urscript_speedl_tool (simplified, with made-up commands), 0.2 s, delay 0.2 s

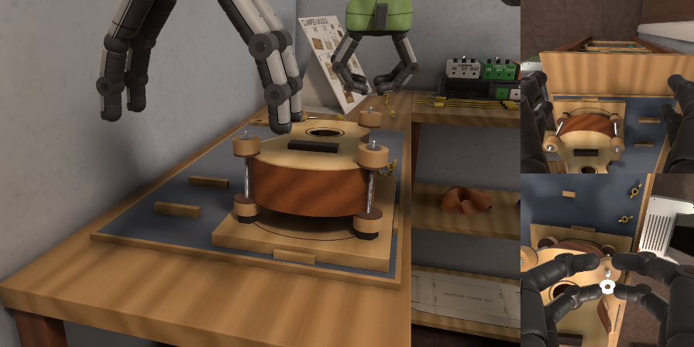R 170 123 702, 2 99 14, 99 0 -14, 10, tips 19 -14 129, 18 12 128, -18 14 131, -18 -13 131. L -48 73 361, 0 100 0, -95 0 30, 126, tips 18 71 147, 18 -71 147, -18 -71 147, -18 71 147. Base. Camera 293, 0 34 94, 100 0 0

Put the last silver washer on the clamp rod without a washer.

right: speedl(in_tool([0.000, 0.000, 0.041, 0.00, 0.00, 0.00]), a=5)
right: rq_move(236)
right: set_thumb([0.000, 0.000, 0.000])
right: set_index([0.000, 0.000, 0.000])
right: set_middle([0.000, 0.000, 0.000])
right: set_ring([0.000, 0.000, 0.000])
left: speedl(in_tool([0.000, 0.000, 0.000, 0.00, 0.00, 0.00]), a=5)
left: rq_move(1)
left: set_thumb([0.000, 0.000, 0.000])
left: set_index([0.000, 0.000, 0.000])
left: set_middle([0.000, 0.000, 0.000])
left: set_ring([0.000, 0.000, 0.000])
set_base([0.000, 0.000, 0.00])
